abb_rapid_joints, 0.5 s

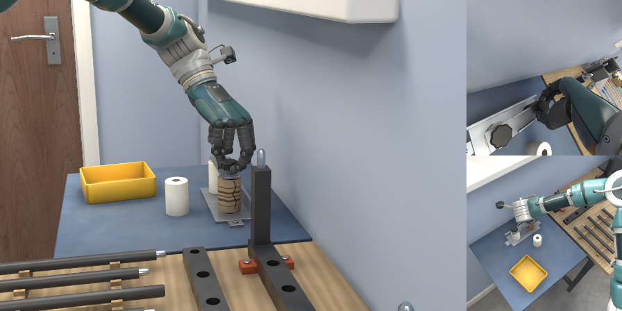R joints -39 135 21 101 84 -74 117, 531 -391 894, -1 0 -100, 25 -97 -1, 20, tips 15 29 124, 23 63 124, 6 65 124, -10 40 60, -21 40 54. Torso joints 563. Base. Camera 10 -1204 1197, 52 80 -29, 84 -54 0
MoveAbsJ [-39.4,134.6,21.0,101.3,84.1,-73.7,117.2], vmax, fine, tool0;
g_MoveTo 20.3;
Set_thumb [15.2,28.6,123.7];
Set_index [23.2,63.1,124.1];
Set_middle [5.8,64.6,124.2];
Set_ring [-9.8,40.1,59.9];
Set_little [-21.1,39.7,54.2];
Set_torso [563.1];
Set_base [0.0,0.0,0.0];

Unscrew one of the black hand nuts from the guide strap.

MoveAbsJ [-30.6,123.2,16.8,108.2,72.6,-59.1,89.7], vmax, fine, tool0;
g_MoveTo 5.2;
Set_thumb [19.0,60.3,110.6];
Set_index [21.1,49.3,120.1];
Set_middle [5.4,49.2,117.3];
Set_ring [-9.8,41.4,57.2];
Set_little [-21.3,40.9,51.1];
Set_base [0.0,-0.1,0.0];
